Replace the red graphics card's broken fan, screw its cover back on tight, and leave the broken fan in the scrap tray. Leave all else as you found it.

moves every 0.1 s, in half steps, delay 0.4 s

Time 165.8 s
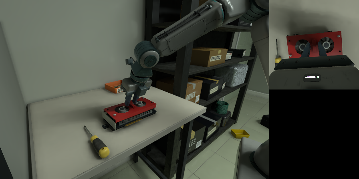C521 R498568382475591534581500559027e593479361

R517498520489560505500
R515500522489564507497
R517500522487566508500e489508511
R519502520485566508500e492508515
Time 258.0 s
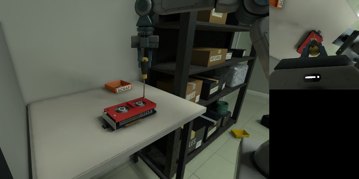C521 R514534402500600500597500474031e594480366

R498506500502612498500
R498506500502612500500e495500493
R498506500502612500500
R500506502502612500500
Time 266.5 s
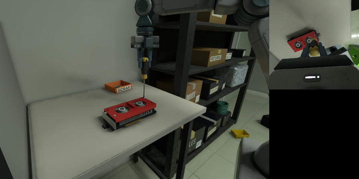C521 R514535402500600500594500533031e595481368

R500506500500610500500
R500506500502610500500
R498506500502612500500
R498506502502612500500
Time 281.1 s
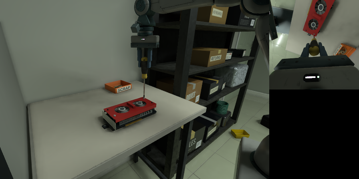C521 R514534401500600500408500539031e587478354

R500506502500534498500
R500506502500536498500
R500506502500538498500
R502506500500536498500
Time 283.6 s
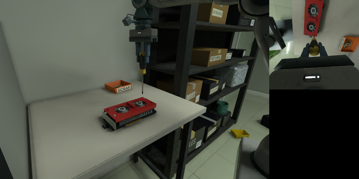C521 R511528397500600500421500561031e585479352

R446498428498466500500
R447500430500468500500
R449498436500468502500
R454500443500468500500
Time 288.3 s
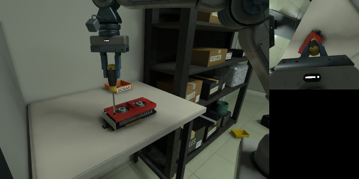C521 R484535361500600500403500523031e570486344

R500506500500516500500
R500506500500518500500
R500500500500496500500
hold
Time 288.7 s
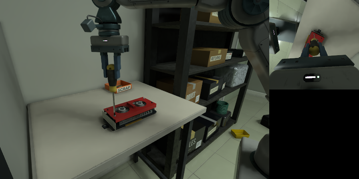C521 R484535361500600500407500537031e570486343

hold
hold
hold
R500496502498498500500
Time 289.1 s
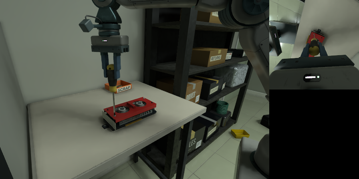C521 R484535361500600500408500540031e570486343

R498492502498494500500
R498490500500494500500
R500488500500492500500
R500484500500476500500
R500482500500454500500
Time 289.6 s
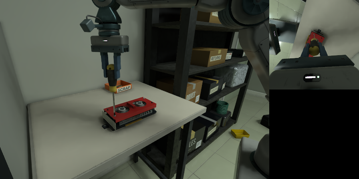C521 R484535361500600500407500538031e570486343

R500482498500424500500
R500482498498402500500
R496484497498390500500
R489488493498388500500
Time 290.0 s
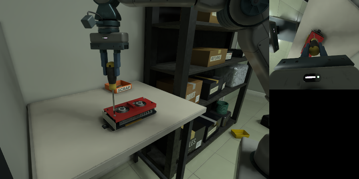C521 R484532361500600500404500529031e569486344

R482492488498388500500
R480494486498388500500
R482494486500388500500
R484496486498388500500
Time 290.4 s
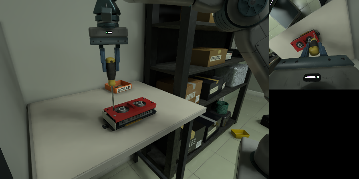C521 R484529361500600500406500465031e568487346

R486496488498388500500
R489498493498388502500
R491498493498388502500
R493500495498388500500
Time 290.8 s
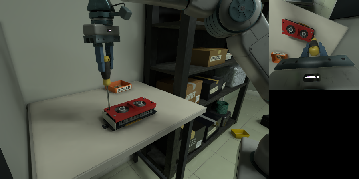C521 R480527358500600500460500408031e564491348

R493500495500388500500
R498498498500388500500
R502498500498388500500
R500500500498392500500
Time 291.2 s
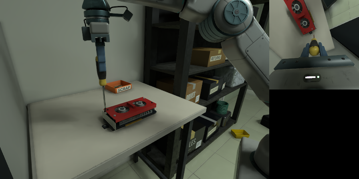C521 R477527356500600500539500408031e561493350

R500498500498412500500
R500498500500436502500
R502498498506462501500
R503496494512482502500
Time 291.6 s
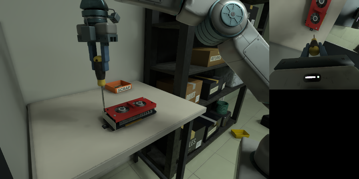C521 R477527355500600500594500465031e560495352

R500498488523490503500
R500502488529490504500
R502502486533488508500
R502504486535488508500
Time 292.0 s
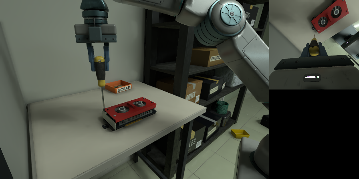C521 R477527355500600502599500513031e561495353

R502510484537488509500
R500516482535488510500
R502518484535488510500e526478479
R500522486535488510500e522482479
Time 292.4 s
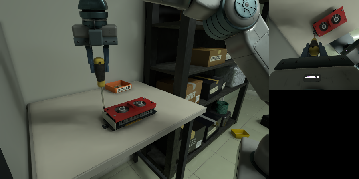C521 R477528353495598521598500521031e565490347

R500530482536488512500e521484475
R499532480534488514500
R500536482534488514500
R500540482534488514500
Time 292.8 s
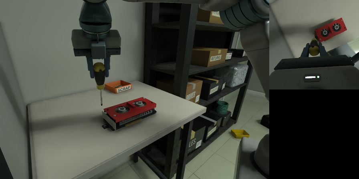C521 R477530350487590542596501529031e571484341

R499544480534486514500
R499548478534486516500
R499552480532488516500
R499556478532488516500
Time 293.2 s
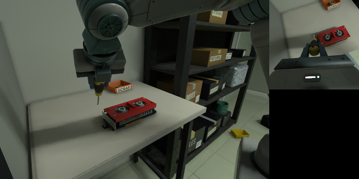C521 R476538346473572564593501538031e574482336

R499558480533488518500
R499560476533488520500
R501564476531488520500
R501566476531488518500
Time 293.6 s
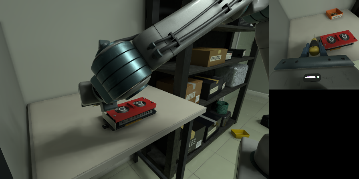C521 R476548341460551576588501547031e573482331

R501568478529488519500
R499570480524490517500
R500566488515494510500e449558480
R502558498
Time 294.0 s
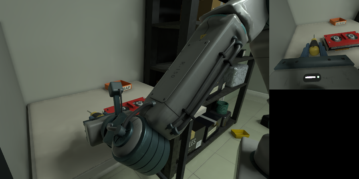C521 R476561337447527581584501554031e564489324

R502540502
R500526500500500502519
R500512500
hold
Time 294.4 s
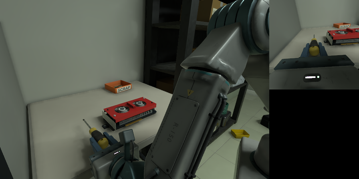C521 R476575332440507580580500560031e553501317

hold
hold
hold
R500500500495500495500
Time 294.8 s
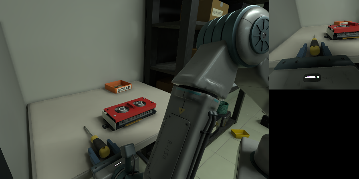C521 R476582332440506580580501560050e549505316

R500500500489498491500
R502498502478498487500
R502500500472498483500
R502498500469498480500
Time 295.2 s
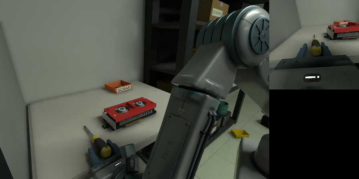C521 R476582333440506580580501560050e549505316

R502500498467498478500
R502500500467500478500
R502500500467500478500
R504502498467498478500
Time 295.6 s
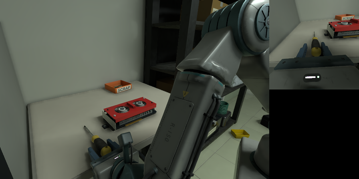C521 R476582333440522577579502561050e553500321

R504502498467498478500
R504502498465498478500
R502502500465498478500
R504502499467498478500
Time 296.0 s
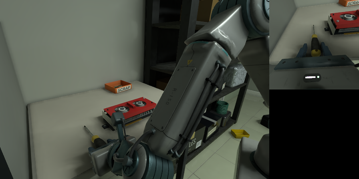C521 R476582332445548569579503561050e560492328

R504504498467498478500
R503504496467498476500
R504504498467498476500e499510555
R504504498467498478500
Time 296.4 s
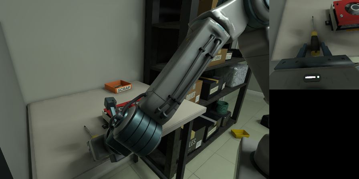C521 R477582332454571553579506561050e565488336

R504504498467498480500
R504502498471498481500
R502504498476498483500
R502502498482498488500
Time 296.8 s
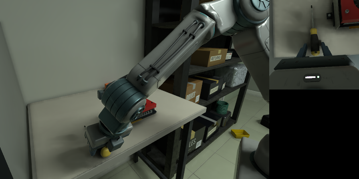C521 R478583331466588534579507561050e566488345

R502502498487498492500
hold
hold
hold
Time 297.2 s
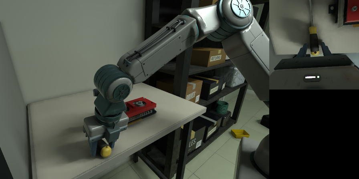C521 R478584331479597514579508561050e565492355

R500500500500500500489
hold
hold
R502500500
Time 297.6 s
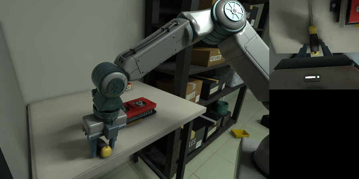C521 R479584331482598508579509561050e564494358

R502500500500500500461
hold
hold
hold
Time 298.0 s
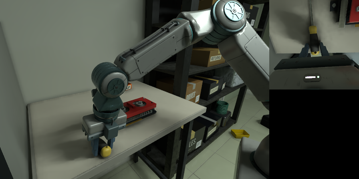C521 R479584331482598508579509561039e564494358

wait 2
R500480500
R498458502
R500428502
R500408502500502502500
R501410506502512500500
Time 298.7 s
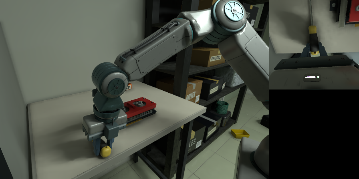C521 R479584331483598508579509561030e564494358

R500428514502526500500
R499462522500540500500
R502484528500552500500
R502498532502558500500
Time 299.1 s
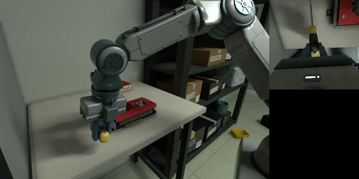C521 R479568331482598508580509560030e568490357

R502500532502560500500
R502500532502558500500
R502500532502558500500
R502500532502558500500
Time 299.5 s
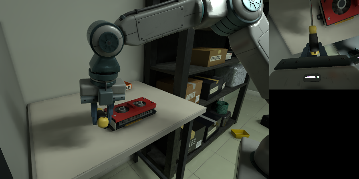C521 R479561336486598513594509532030e570488354

R504498532502558502500
R504498530502558500500e486510502
R502498530502560500500
R502500532502560500500
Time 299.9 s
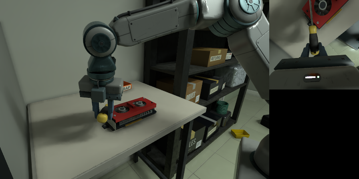C521 R479562342493598518599509490030e568489351

R504500530502558500500
R504498528502558500500
R502498528502558500500
R502500530502558500500
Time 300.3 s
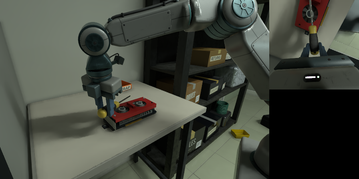C521 R480562349501598519586509449030e565490351

R504500530502558500500
R504498528500560500500
R501498526500560500500
R502500528500558498500
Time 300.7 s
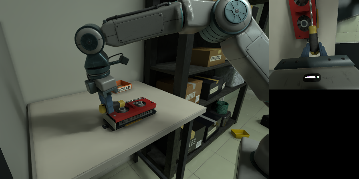C521 R480562355509598518557509418030e562493351

R502500528502558498500
R502498528502558500500
R501498526500558500500
R502498528500558500500
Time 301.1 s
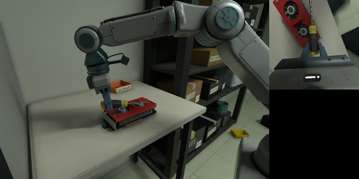C521 R480562361515598512517509402030e559496352

R500500528500558498500
R499500526502558498500
R499498526502560500500
R501498526500560500500
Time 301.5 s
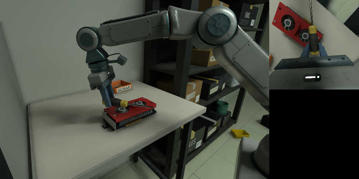C521 R481561366519598504475509404030e557499354

R502500528500558500500
R500500528500558498500
R500498528500558500500
R498498529500558500500
